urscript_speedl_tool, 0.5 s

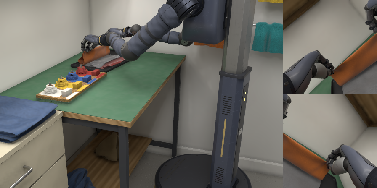R -215 495 2088, -54 79 29, -72 -61 34, 0, tips 15 43 121, 21 56 125, 4 57 124, -12 54 121, -28 56 109. L -318 494 1898, -54 79 30, 64 61 -47, 0, tips 14 -39 126, 21 -51 126, 3 -50 126, -13 -47 121, -28 -49 109. Base. Camera 596, 0 38 93, 100 0 0

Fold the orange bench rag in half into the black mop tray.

speedl(in_tool([0.003, -0.061, -0.012, 0.00, 0.00, 0.00]), a=5) # right
rq_move(255) # right
set_thumb([0.000, 0.000, 0.000]) # right
set_index([0.000, 0.000, 0.000]) # right
set_middle([0.000, 0.000, 0.000]) # right
set_ring([0.000, 0.000, 0.000]) # right
set_little([0.000, 0.000, 0.000]) # right
speedl(in_tool([0.008, 0.062, -0.010, 0.00, 0.00, 0.00]), a=5) # left
rq_move(255) # left
set_thumb([0.000, 0.000, 0.000]) # left
set_index([0.000, 0.000, 0.000]) # left
set_middle([0.000, 0.000, 0.000]) # left
set_ring([0.000, 0.000, 0.000]) # left
set_little([0.000, 0.000, 0.000]) # left
set_base([0.000, 0.000, 0.000])
